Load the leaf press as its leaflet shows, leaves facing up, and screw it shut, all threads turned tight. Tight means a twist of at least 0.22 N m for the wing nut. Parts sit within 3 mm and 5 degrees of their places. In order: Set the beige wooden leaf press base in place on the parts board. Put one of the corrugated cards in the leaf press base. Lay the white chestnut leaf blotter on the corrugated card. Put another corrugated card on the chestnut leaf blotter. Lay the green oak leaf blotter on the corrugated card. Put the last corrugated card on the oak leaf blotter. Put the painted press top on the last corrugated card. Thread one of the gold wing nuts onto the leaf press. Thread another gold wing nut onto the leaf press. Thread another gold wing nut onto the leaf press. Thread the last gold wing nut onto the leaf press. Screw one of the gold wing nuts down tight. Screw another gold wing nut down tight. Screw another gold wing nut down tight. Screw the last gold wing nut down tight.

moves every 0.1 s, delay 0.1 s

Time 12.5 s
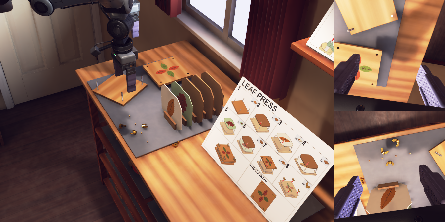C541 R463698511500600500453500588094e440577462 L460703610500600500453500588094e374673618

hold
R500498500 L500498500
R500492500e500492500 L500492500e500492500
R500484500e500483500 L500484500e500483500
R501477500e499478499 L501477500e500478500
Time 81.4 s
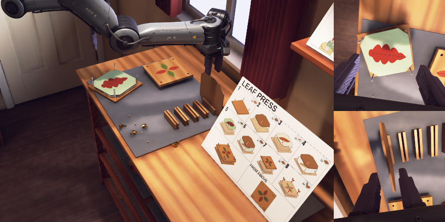C541 R543711545500600500412500453033e464652513 L437710592500600500588500547094e349670605

hold
hold
R501504500
R501509500
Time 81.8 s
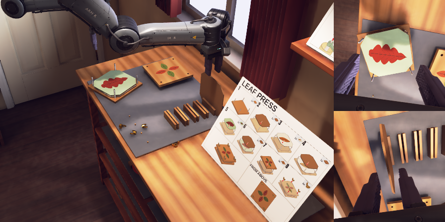C541 R543711544500600500412500453033e464653512 L437710592500600500588500547094e349670605

R501515500
R501520500
R501517499
R501511499
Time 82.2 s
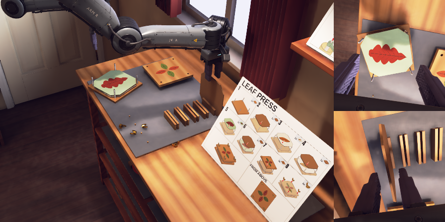C541 R543718544500600500412500453033e466652510 L437710592500600500588500547094e349670605

R501505500
hold
R500500500
R500500500500500501468
hold
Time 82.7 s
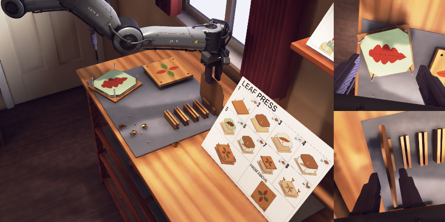C541 R543720544500600500412500453033e467651509 L437710592500600500588500547094e349670605

hold
R499501500
hold
hold
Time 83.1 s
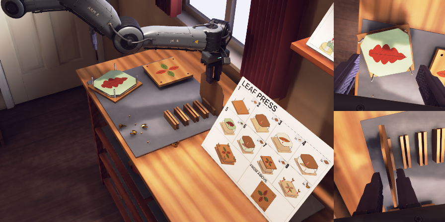C541 R543720544499600500412499453018e467651509 L437710592500600500588500547094e349670605

hold
hold
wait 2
R500494500
R500488501
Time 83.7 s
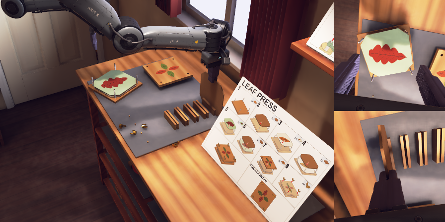C541 R543720544499600500412500453003e467651509 L437710592500600500588500547094e349670605

R497482505e493505509
R494478512
R488477522
R485479531
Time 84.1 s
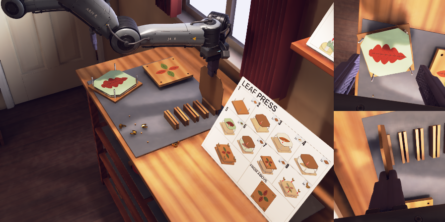C541 R542713547500600500412500453003e464653513 L437710592500600500588500547094e349670605

R481487537
R478494540
R477498541
R478499542500501500500
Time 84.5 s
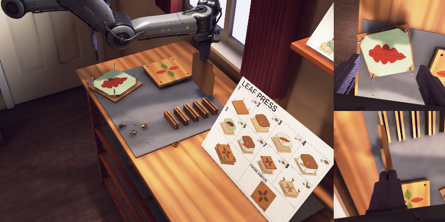C541 R532707564499600500412500453003e458654524 L437710592500600500588500547094e349670605

R479499538501503499500
R479499532502506497500
R480499522504511495500
R482500511506516493500
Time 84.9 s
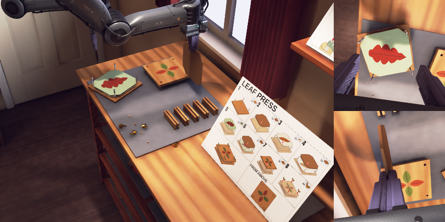C541 R523706580503600502409503459003e451657527 L437710592500600500588500547094e349670605

R483501500509522491500
R482502494512526489500
R477503493517529489500
R471503494521530489500
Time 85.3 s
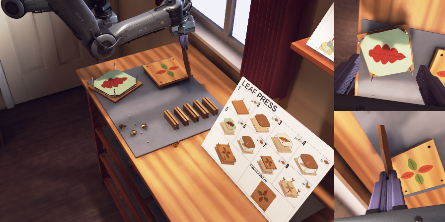C541 R515706580520597513402521495003e437667512 L437710592500600500588500547094e349670605

R465504496525528491500
R460505498528526494500
R455505500531524497500e463497435
R452506502534523499500
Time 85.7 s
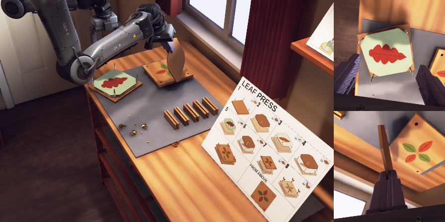C541 R501708578539586533412525539003e426670489 L437710592500600500588500547094e349670605

R448506501536522502500
R446505499537521505500
R445505497537519508500
R444507495538518510500
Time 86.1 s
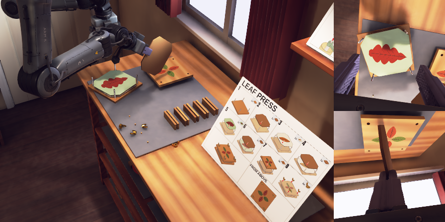C541 R478710579551563558431490572003e402666471 L437710592500600500588500547094e349670605

R443510492539517513500
R442514489540515515500
R447519488538513518500
R454524488535511521500
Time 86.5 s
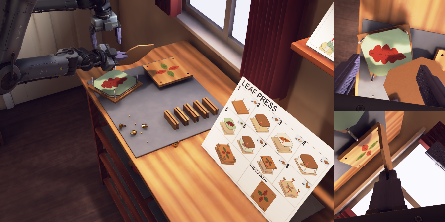C541 R450714575560532574461431561003e374654465 L437710592500600500588500547094e349670605

R464526490532510522500
R471526493527509521500
R481525495521507519500
R488523497515505516500
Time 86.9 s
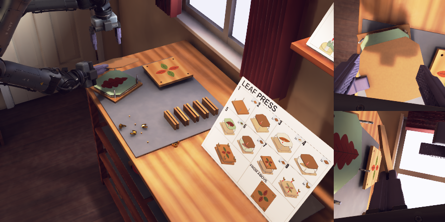C541 R436724571563518576491405530003e369653470 L437710592500600500588500547094e349670605

R496516499510503511500
R499510501506501506500
R500505501502500503500
hold
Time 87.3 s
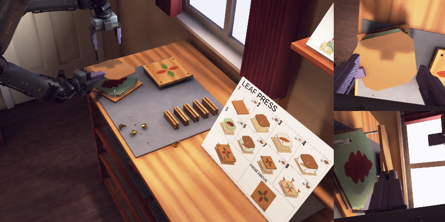C541 R433731570564516575510401513003e369655476 L437710592500600500588500547094e349670605

hold
hold
R501503499
R501507499500501500500
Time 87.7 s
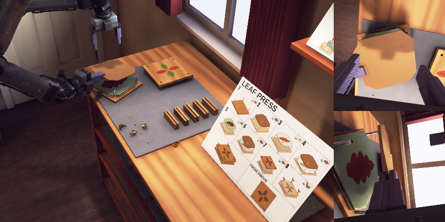C541 R433732570563517576511401513003e369655476 L437710592500600500588500547094e349670605

R502512499
R502516499
R501519498
R500519499
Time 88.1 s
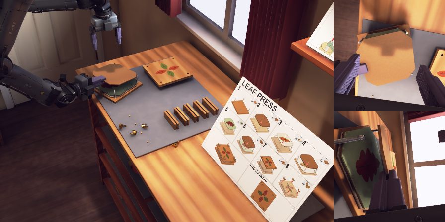C541 R434739569564517575511401513003e372658479 L437710592500600500588500547094e349670605

R500515500
R501509500500500500519
R500505500
hold
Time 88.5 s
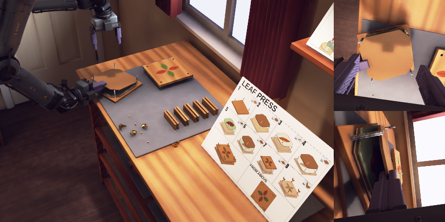C541 R434743569564517575511401512003e374660481 L437710592500600500588500547094e349670605

hold
hold
hold
hold
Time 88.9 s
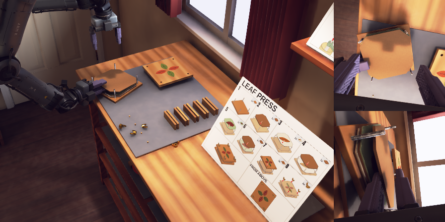C541 R434743570564517575511401513022e375660482 L437710592500600500588500547094e349670605

hold
R500500500495500504500
R501500501491500508500
R501500501487500511500
R500501500486500512500e486489492
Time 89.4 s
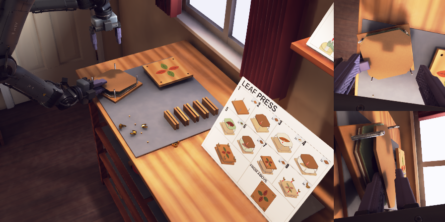C541 R434744570562529573519404522022e370657480 L437710592500600500588500547094e349670605

R496500496490500509500
R493500492495500504500
R491500490498500502500
R491500489
